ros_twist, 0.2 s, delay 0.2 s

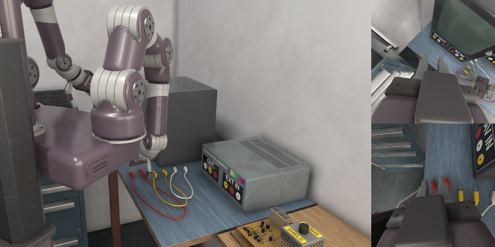R 344 -5 49, 32 65 -69, 90 -44 0, 27. L 402 195 266, 72 -8 -69, -11 -99 0, 26. Base. Camera -514 -676 585, 83 44 -33, 48 -88 3

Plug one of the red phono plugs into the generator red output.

right_twist: {linear: {x: -0.002, y: 0.000, z: -0.045}, angular: {x: 0.00, y: 0.00, z: 0.00}}
right_gripper: {position: 0.027}
left_twist: {linear: {x: 0.000, y: 0.002, z: 0.002}, angular: {x: 0.00, y: 0.00, z: 0.00}}
left_gripper: {position: 0.026}
cmd_vel: {linear: {x: 0.000, y: 0.000}, angular: {z: 0.00}}
